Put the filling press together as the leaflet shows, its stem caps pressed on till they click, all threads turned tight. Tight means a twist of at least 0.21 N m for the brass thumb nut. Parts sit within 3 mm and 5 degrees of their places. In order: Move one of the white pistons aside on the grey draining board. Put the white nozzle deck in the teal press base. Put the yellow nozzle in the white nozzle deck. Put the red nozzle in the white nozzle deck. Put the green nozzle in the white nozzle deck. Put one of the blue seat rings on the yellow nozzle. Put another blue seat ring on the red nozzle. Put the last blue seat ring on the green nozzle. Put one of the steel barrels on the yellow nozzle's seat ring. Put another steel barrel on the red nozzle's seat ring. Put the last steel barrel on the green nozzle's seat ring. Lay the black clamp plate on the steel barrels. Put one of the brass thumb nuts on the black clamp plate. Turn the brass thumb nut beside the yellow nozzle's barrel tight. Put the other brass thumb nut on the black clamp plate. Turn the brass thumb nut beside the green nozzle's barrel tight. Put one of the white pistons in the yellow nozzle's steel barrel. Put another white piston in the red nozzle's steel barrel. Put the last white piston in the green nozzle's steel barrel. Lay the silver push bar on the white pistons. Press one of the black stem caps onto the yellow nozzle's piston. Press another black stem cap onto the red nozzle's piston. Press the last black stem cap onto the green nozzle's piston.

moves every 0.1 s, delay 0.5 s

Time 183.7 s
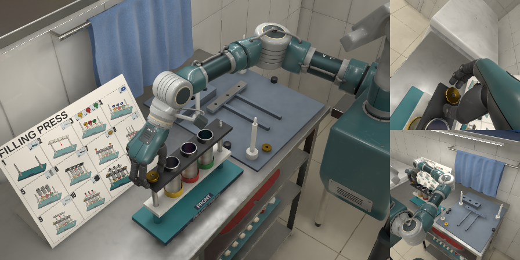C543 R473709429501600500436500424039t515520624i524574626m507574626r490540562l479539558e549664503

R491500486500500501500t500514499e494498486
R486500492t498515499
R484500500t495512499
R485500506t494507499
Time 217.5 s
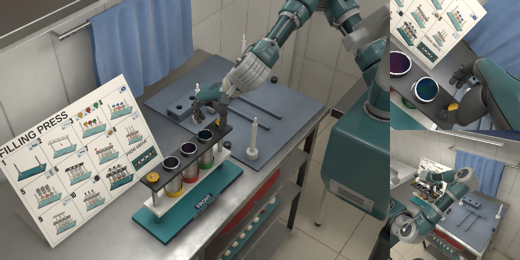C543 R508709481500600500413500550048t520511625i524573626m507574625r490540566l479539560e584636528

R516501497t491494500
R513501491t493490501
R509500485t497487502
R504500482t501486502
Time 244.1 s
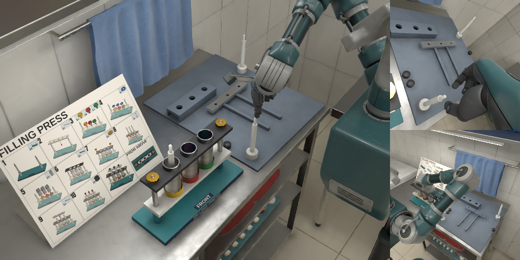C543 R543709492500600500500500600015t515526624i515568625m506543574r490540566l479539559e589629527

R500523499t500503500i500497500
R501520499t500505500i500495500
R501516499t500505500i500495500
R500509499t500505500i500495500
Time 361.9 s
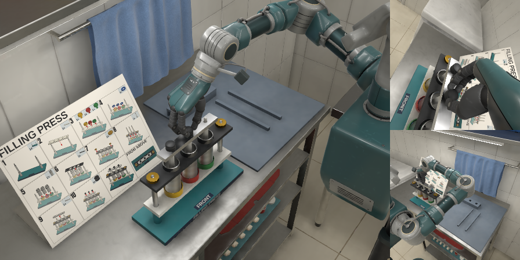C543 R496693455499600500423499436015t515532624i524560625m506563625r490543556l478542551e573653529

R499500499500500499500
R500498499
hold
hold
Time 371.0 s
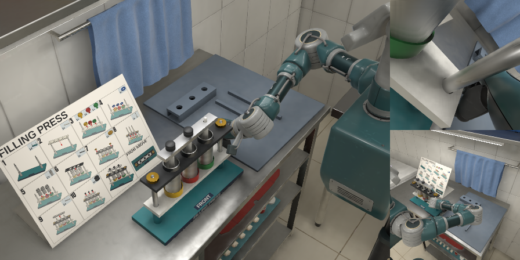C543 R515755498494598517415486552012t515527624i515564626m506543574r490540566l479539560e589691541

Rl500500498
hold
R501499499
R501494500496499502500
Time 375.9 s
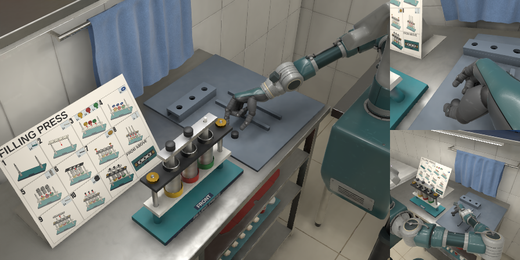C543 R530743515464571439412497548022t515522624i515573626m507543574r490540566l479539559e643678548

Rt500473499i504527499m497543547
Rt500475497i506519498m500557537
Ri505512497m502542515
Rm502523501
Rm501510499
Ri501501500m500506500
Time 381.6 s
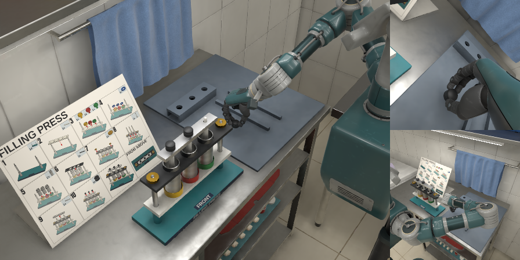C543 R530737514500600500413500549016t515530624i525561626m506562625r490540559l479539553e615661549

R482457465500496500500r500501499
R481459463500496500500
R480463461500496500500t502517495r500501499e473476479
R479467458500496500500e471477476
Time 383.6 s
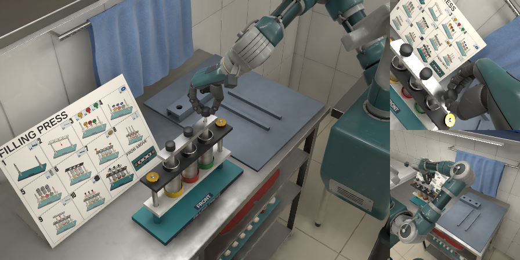C543 R507688468500600500406500534016t515530624i524561626m506562625r490543556l478541551e584627523

R500505499
R500505498
R500505498
R500505498
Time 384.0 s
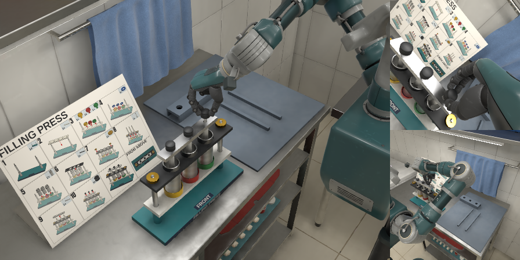C543 R506690468500600500406500534016t515530624i524561625m506562625r490543556l478541551e584628523

R500506499
R500506499
R500505499
R500507499
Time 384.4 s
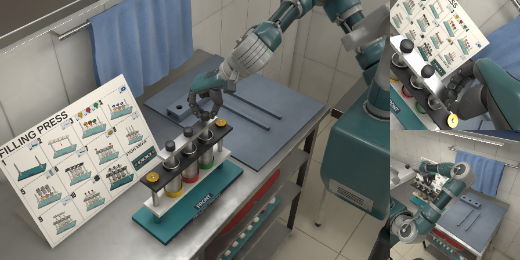C543 R507692468500600500406500534016t515530624i524561625m506562625r490543556l478541551e583629523

R500509499
R501511499
R501512498
R500513499
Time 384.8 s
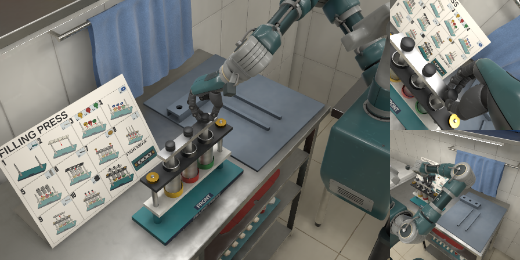C543 R506694468499600500406499534016t515530624i524560625m506562625r490543556l478541551e582630524

R500514499
R501511499
hold
R501511498
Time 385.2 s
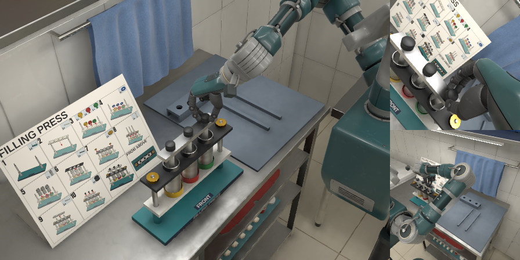C543 R506695468499600500406499534016t515530624i524560625m506561624r490543556l478541551e582631524

hold
R501510498t503519494i498492497m499494497
R501505498t501506498i499497499m500498499
R501500498t500499500i500501500m500501500e501496498
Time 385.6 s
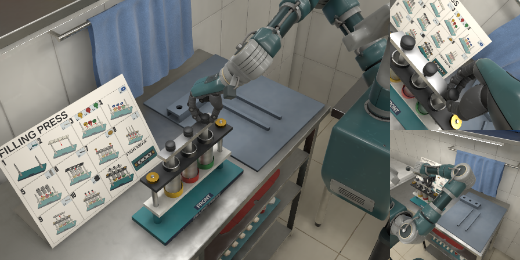C543 R506696468498600500406498535015t513529624i524560625m506560624r490543556l478541551e582631524

R501499499i500501500m501501500
R502498498t501499500i500502500m500502500
R502489498t501498500i500502500m500503500
R502478496i500503500m500503500
R507467490t501493500i500510501m500509501r500500503l500500502
R513462483t501488500i500515501m500514501r500499504l500499503
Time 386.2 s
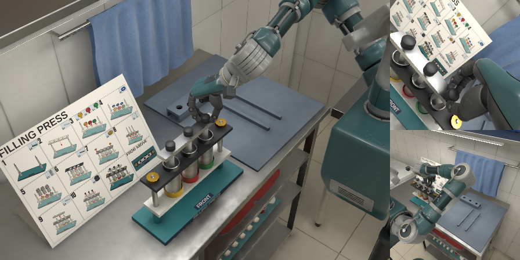C543 R506695468499600500406500534017t512528624i524560625m506560624r490543556l478541551e582631524

R519460479t501485500i500517500m500518501r500498507l501498506e512479489
R521463479t501488500i500513500m500514500l500499504e513480489
R520472484r499501503e512485492
R515481489r500500502l500500502
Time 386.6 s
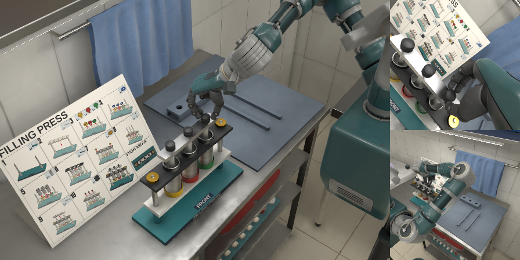C543 R507690467500600500406500534024t513525624i524564625m506564624r490543556l478541551e584627522

R508490494r500500502
hold
Rr500499501l501500501
Rr500499501
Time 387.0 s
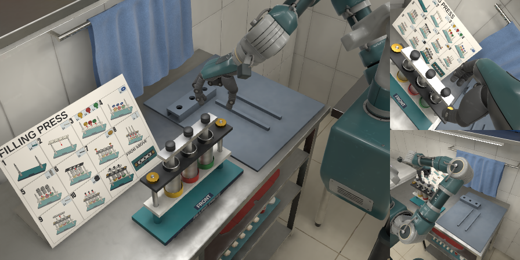C543 R515674460499600500406499534059t514510624i524583625m506584625r490541563l478540556e589619518

Rl500500501
hold
hold
R500501498
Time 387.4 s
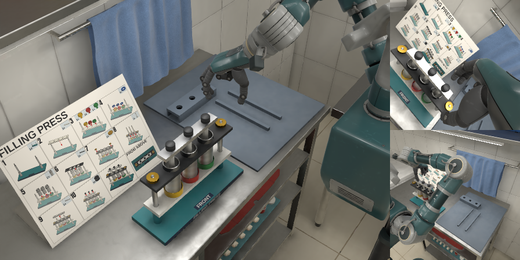C543 R518670458500600500406500534062t515508624i524585626m506585625r490541565l478540558e591618518

hold
hold
hold
hold
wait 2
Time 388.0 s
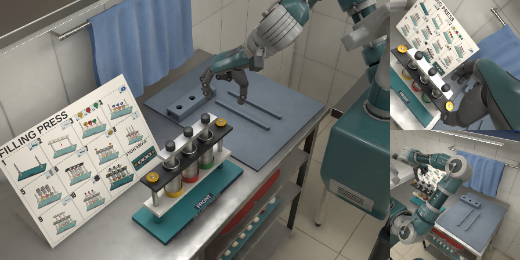C543 R518670458500600500406500534062t515508624i524585626m506585625r490540566l478540559e591618518

hold
hold
hold
hold
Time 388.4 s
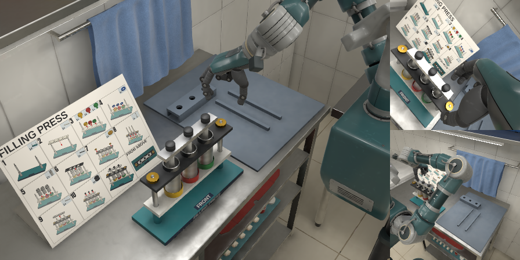C543 R518670458500600500406500534062t515508624i524585626m506585625r490540566l478540559e590618518

hold
hold
hold
hold
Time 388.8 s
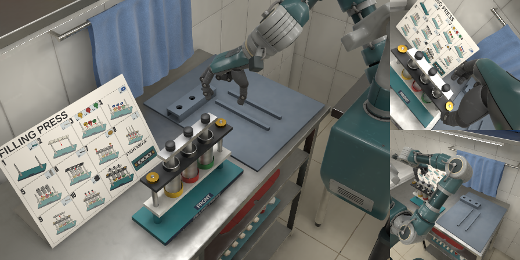C543 R518670458500600500406500534062t515508624i524585626m506585625r490540566l478540559e590618518

done
